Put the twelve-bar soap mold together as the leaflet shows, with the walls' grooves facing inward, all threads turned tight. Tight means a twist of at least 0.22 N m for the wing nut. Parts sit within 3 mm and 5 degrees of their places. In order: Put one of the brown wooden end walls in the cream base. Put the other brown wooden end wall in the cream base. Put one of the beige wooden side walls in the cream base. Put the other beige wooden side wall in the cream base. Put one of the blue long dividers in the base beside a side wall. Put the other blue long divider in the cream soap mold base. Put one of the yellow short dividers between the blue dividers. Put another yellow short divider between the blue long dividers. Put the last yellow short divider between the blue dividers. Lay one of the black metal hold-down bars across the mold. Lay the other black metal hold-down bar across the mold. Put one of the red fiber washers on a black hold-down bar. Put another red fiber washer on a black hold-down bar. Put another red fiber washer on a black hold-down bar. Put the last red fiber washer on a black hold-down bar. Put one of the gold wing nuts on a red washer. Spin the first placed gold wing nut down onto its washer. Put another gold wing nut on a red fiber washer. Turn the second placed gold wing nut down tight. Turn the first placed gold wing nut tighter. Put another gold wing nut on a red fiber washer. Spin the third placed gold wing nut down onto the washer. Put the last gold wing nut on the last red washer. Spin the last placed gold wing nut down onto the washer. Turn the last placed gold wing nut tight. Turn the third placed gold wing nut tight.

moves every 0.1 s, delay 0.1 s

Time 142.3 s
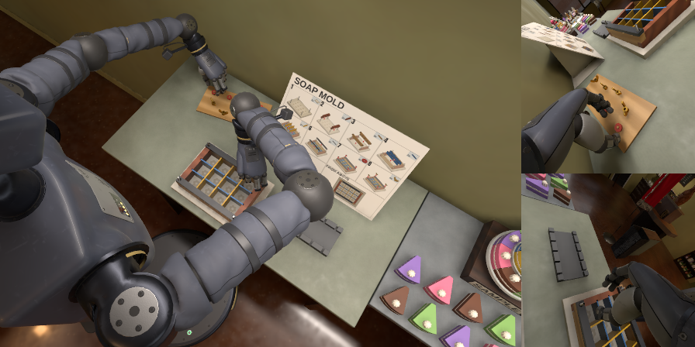C567 R505724342499600501524501403036t515521625i524572626m506572626r490539565l478538558e526647303 L463750437500600499426500567039t515480625i523426626m506426625r490460566l479461560e393674407

R530487466500465500500l501500501e521461473
R532487466500465499500
R532488465499465499500
R532489465499465500500e520481450
R532490465500465500500
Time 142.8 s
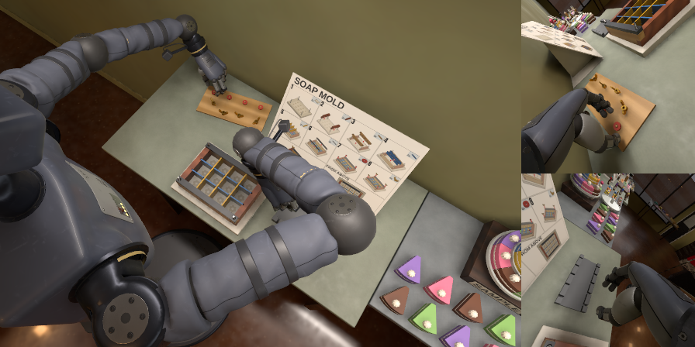C567 R522717324499600501578501438036t515521625i524572626m506572626r490540566l479539559e538630286 L462751438500600500426500567039t515480625i523426626m506426625r490460566l479461560e394674407

R531490465500465500500
R530491466500465500500e510493424
R530492466500465500500e503510409
R530493466500465500500e492517401
R530494466500464499500e478520399
